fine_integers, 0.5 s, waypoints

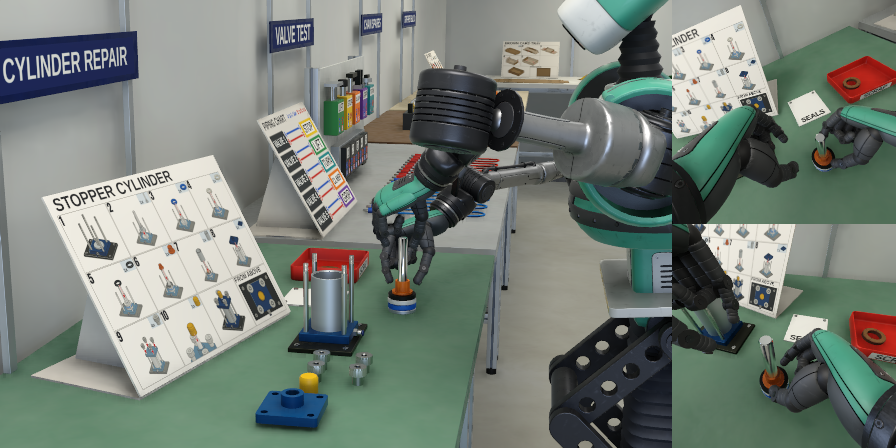R 400 -94 57, 1 61 -79, 100 -1 0, 20, tips 16 23 124, 15 71 126, 6 44 66, -10 42 57, -22 41 52. L 400 -23 138, 0 -31 -95, -100 0 0, 19, tips 15 -23 124, 15 -69 125, 7 -44 74, -10 -41 66, -21 -39 60. Base. Camera 178 1563 525, 20 -96 -22, -98 -20 0
39999,-9393,5654,-18587,-18345,-6308,2013,1575,2252,12417,1538,7125,12592,649,4404,6650,-1041,4158,5710,-2228,4109,5165,39973,-2282,13828,20517,-20545,3258,1862,1497,-2281,12445,1532,-6932,12530,664,-4355,7372,-962,-4050,6579,-2132,-3916,5974,0,0,0

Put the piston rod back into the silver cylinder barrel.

40264,-16460,11681,-18616,-18343,-6290,2294,1544,2018,12415,1540,7184,12592,649,4400,7359,-1041,4062,6496,-2108,3969,5846,39789,-4669,14497,20463,-20546,3271,1475,1502,-2549,12501,1526,-6695,12481,662,-4356,7383,-982,-4021,6543,-2114,-3913,5981,30,-9,-4
